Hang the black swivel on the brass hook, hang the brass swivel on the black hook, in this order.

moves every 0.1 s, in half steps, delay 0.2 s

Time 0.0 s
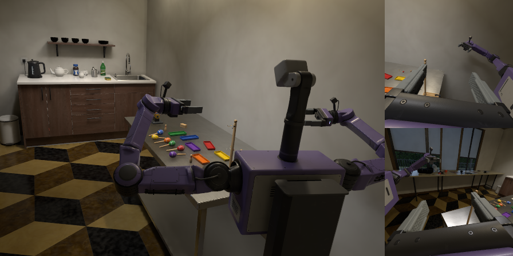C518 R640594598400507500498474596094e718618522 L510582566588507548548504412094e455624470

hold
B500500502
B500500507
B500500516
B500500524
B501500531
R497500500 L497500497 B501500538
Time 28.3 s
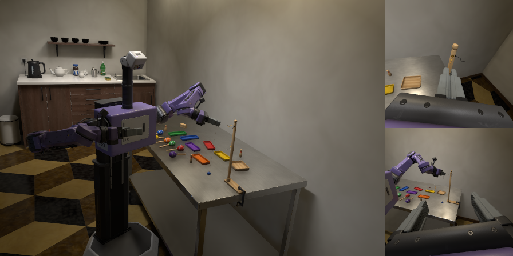C518 R447610552577507563563474427094e338633561 L548625647595531499499500400004e516595728

hold
hold
hold
hold
hold
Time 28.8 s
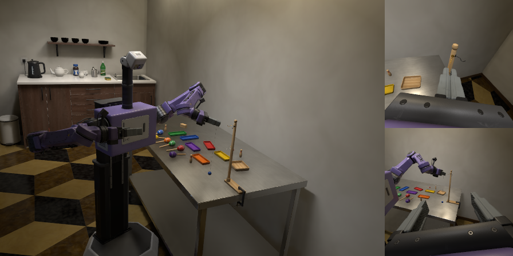C518 R447610552577507563563474427094e338633561 L548625647595531499499500400004e516595728

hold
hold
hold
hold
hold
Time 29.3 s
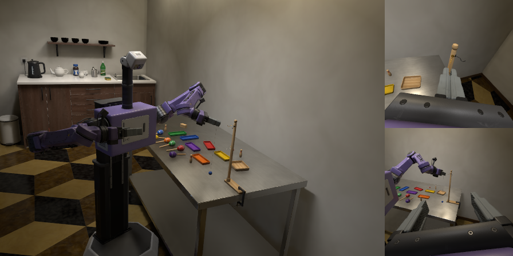C518 R447610552577507563563474427094e338633561 L548625647595531499499500400004e516595728

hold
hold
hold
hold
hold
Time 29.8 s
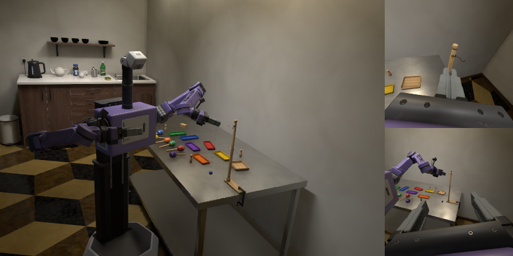C518 R447610552577507563563474427094e338633561 L548625647595531499499500400004e516595728

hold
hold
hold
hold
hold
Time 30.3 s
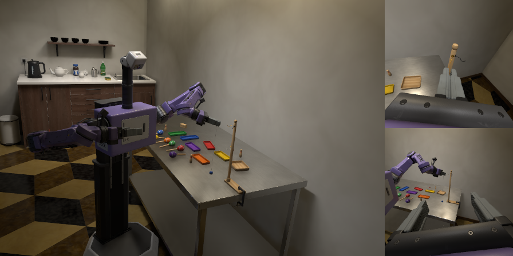C518 R447610552577507563563474427094e338633561 L548625647595531499499500400004e516595728

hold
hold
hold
L514494499
L527488500
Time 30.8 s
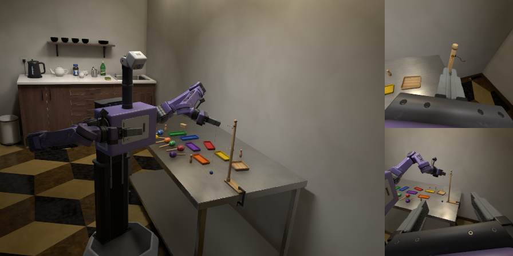C518 R447610552577507563563474427094e338633561 L548625647595531499499500400004e516595728

L537486499
L538488500
L533492500499500499500
L527496500
L518500498
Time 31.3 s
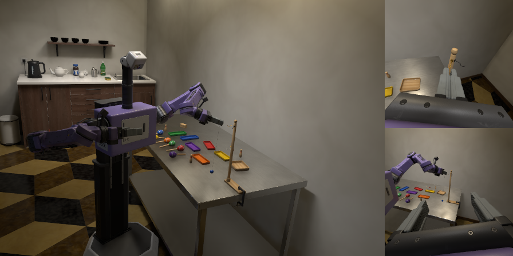C518 R447610552577507563563474427094e338633561 L554623647595531499499500400004e517597729

L513504498
L510508498
L508510500
L510512498
L508512500
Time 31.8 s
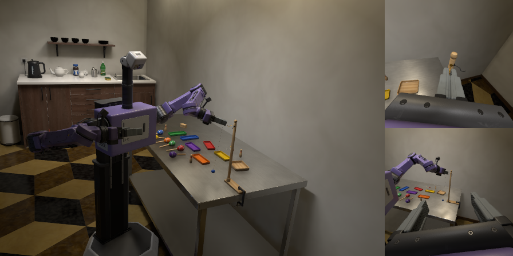C518 R447610551577507563563474427094e338633561 L557624647595531499499500400004e518598730

L507508498
hold
hold
hold
hold
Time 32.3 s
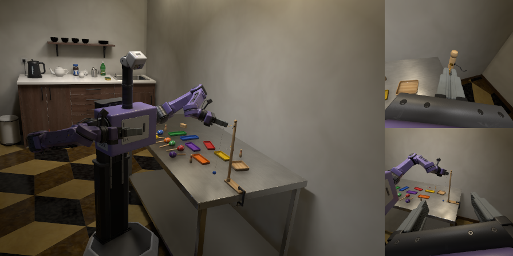C518 R447610552577507563563474427094e338633561 L558625646595531499499500400004e518599729

hold
hold
hold
hold
hold
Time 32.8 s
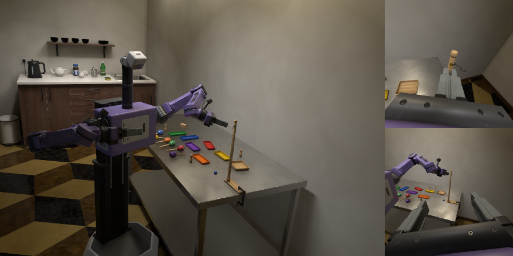C518 R447610552577507563563474427094e338633561 L558625646595531499499500400004e518599729

hold
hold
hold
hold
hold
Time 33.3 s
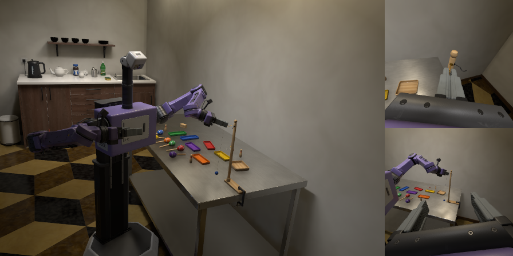C518 R447610552577507563563474427094e338633561 L558625646595531499499500400004e518599729

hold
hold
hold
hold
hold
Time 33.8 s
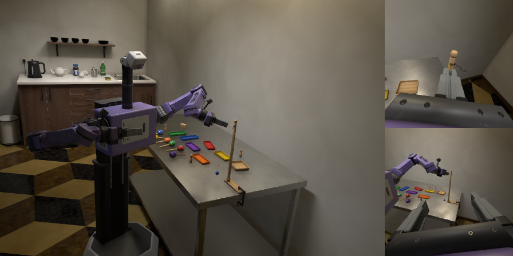C518 R447610552577507563563474427094e338633561 L558625646595531499499500400004e518599729

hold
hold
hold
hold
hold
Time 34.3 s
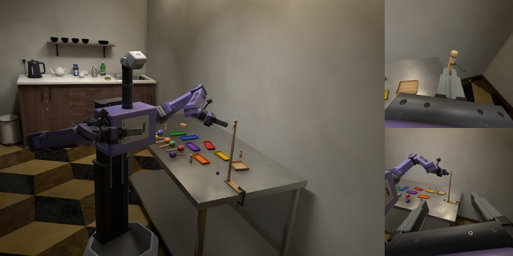C518 R447610552577507563563474427094e338633561 L558625646595531499499500400004e518599729

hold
L499500501500500500516
hold
hold
hold
hold
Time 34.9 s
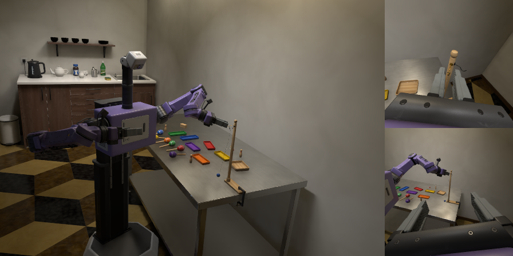C518 R447610552577507563563474427094e338633561 L558625646595531499499500400020e518599729

L494496500
L487492502
L478490509499498501500
L472490521499496504503
L478500545495492509500
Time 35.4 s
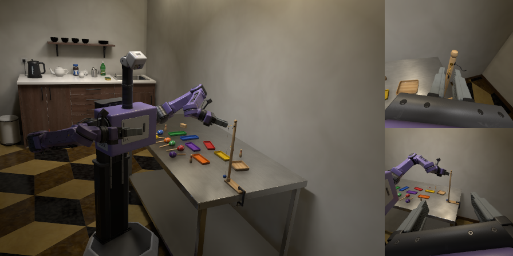C518 R447610552577507563563474427094e338633561 L557625647595531499499500400020e518598730

L490514570491486513500
L508530595486480517500
L521544612487476520504
L529552625487474520500
L531556628487472520500
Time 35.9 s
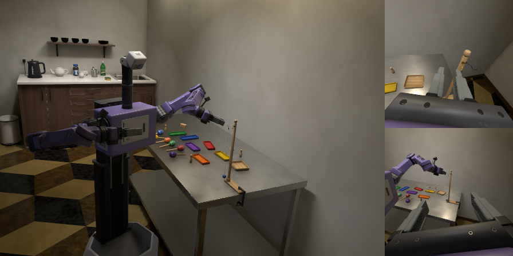C518 R446610551577507563563474427094e338633561 L555628661592539506509494401027e516603741

L532556630487470520500
L533558629486468517505e485610581
L533558629486468517500e480624574
L533560629488466516500
L533558632491466516500
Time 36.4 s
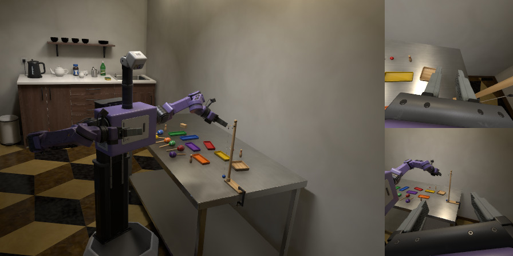C518 R446610552577507563563474427094e338633561 L562639686583552519529487405032e514622759

L533558632492464514505e461614548
L532558630493464513500e456600538
L532560633495462512500e452586534
L533558635496462510500
L533558635497462509505
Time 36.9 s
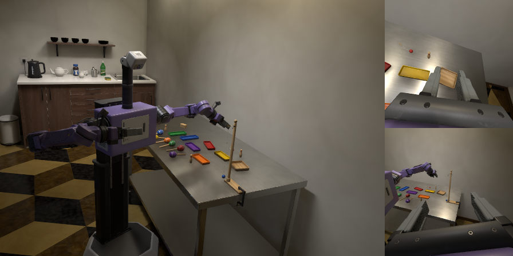C518 R446610552577507563563474427094e338633561 L569649709573561531549485414037e506645769

L533556635499462507500
L532556633497462506500
L532556633499460504500
L532558633502460504505
L533560632503460503500
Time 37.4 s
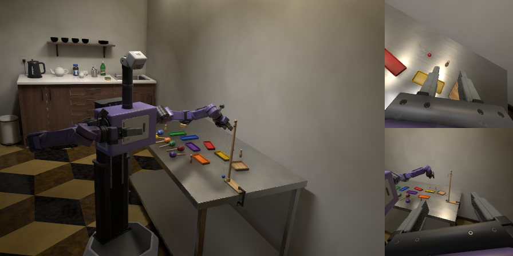C518 R447610552577507563563474427094e338633561 L576660735559566546570486430042e497657773

L530558623503464503500
L522542591501474501500e487504505
Le492482512
Le496462516
Le498460514
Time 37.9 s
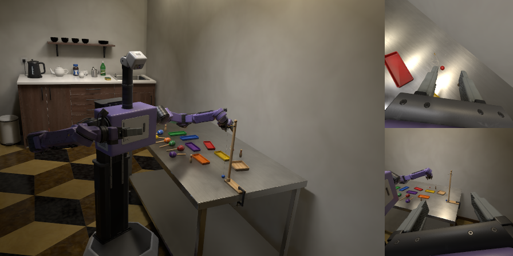C518 R447610552577507563563474427094e338633561 L582671758545567559585488448047e493660774

Le499456513
L503504506500496500500e500458511
L510524534500486503500
L517546567499476504500
L522566588499466507500
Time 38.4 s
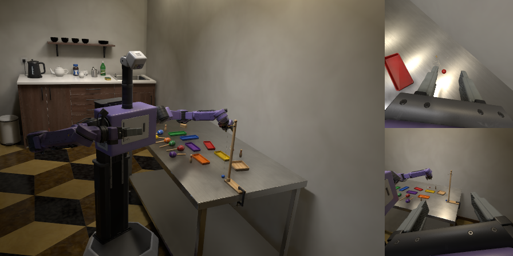C518 R446610552577507563563474427094e338633561 L582672760544567560586488451047e493652777

L523578595499460507500
L523582595500458508500
L523584593500458508500
L522584588503460508500
L520582581504462507500
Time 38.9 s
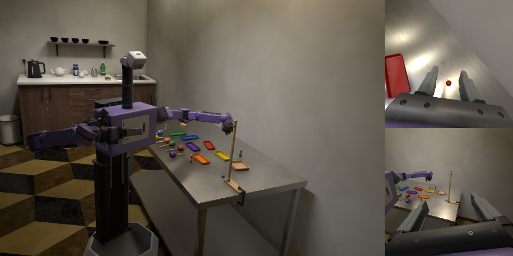C518 R447610552577507563563474427094e338633561 L587685777524569568596493473047e498650774

L517578570503466506500
L513570559503470506500
L510558548502476504500
L508546535501482501500
L508534521500488500500
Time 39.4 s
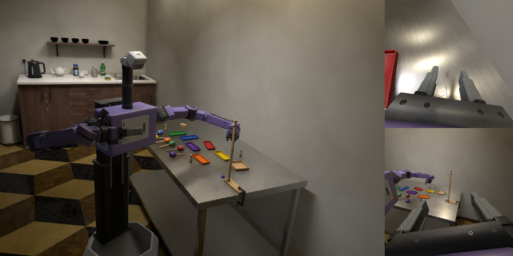C518 R447610552577507563563474427094e338633561 L591702791503568573600500497047e512639764

L506526511499492499500
L506516505
hold
hold
hold
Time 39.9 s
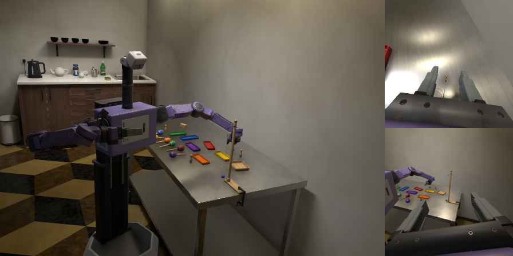C518 R447610552577507563563474427094e338633561 L592709795496568573600500505047e518635756

hold
L497506500499500501473
L494514500
L493520502
L493522502
L496520502
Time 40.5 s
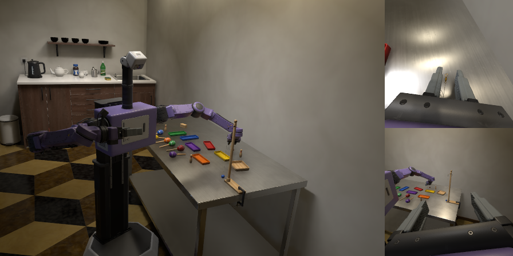C518 R447610552577507563563474427094e338633561 L592710795496568573600500505020e518636756

L499516501
hold
hold
L500504500
L501504501500500500480
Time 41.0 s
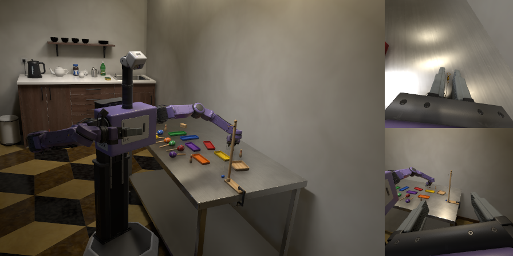C518 R446610551577507563563474427094e338633561 L591713795496568573600500505020e519637755

hold
hold
L499504501
hold
hold
